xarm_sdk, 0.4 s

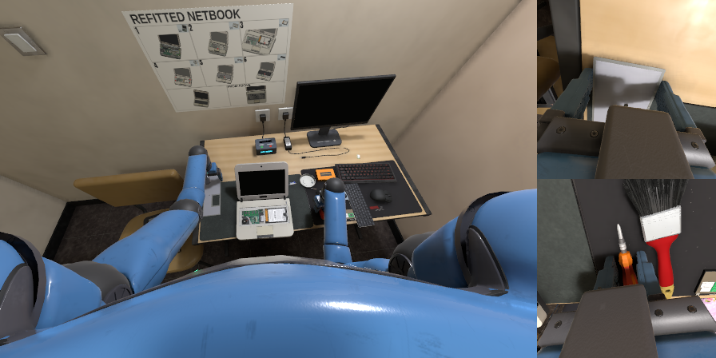R 393 -283 767, -1 0 -100, 17 -98 -1, 28. L 603 258 762, 0 0 -100, 5 -100 0, 87. Base. Head -5 60. Camera 97 -5 1614, 49 -4 -87, -8 -100 0
right.set_servo_cartesian([393.5, -283.0, 766.7, -179.7, 0.4, 10.0])
right.set_gripper_position(257)
left.set_servo_cartesian([603.0, 257.9, 762.1, -180.0, 0.0, 2.8])
left.set_gripper_position(787)
base.move(0.0, 0.0, 0.0)
head.move(-4.6, 60.2)

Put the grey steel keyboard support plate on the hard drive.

right.set_servo_cartesian([393.3, -282.9, 766.9, -179.7, 0.4, 10.0])
left.set_servo_cartesian([603.1, 257.9, 762.0, -180.1, -0.1, 2.8])
left.set_gripper_position(718)
base.move(0.0, 0.1, 0.0)
